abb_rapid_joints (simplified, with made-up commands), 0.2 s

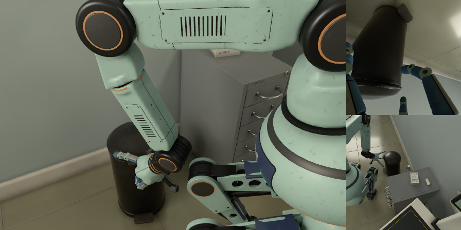R joints 6 72 119 19 -59 -53, 369 -120 307, 48 -35 -81, 78 58 21, 123, tips 0 -108 131, 1 1 141, -86 50 137. Torso joints 9. Camera 226 451 1005, 4 -79 -61, -100 -5 0
MoveAbsJ [5.6,72.4,118.8,19.2,-58.6,-52.7], v10, fine, tool0;
g_MoveTo 123.4;
Set_thumb [0.0,-108.1,130.5];
Set_index [1.2,1.0,141.3];
Set_middle [-86.2,49.7,137.3];
Set_torso [8.6];

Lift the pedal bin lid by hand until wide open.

MoveAbsJ [6.9,72.5,118.4,20.8,-59.8,-54.7], v100, fine, tool0;
g_MoveTo 135.6;
Set_thumb [0.0,-115.1,125.0];
Set_index [1.3,1.5,141.7];
Set_middle [-97.3,56.7,126.7];
